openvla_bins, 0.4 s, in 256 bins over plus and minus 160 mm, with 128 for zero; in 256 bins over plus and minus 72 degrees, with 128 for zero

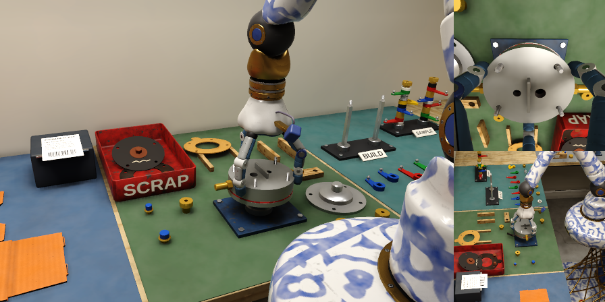R 61 42 739, -3 91 42, -99 -7 9, 113, tips 0 -66 148, 56 31 147, -56 31 147. Base. Camera 429, 3 -91 -42

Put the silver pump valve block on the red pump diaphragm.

128 130 129 128 128 128 214 128 103 128 161 147 132 96 146 132 128 128 128
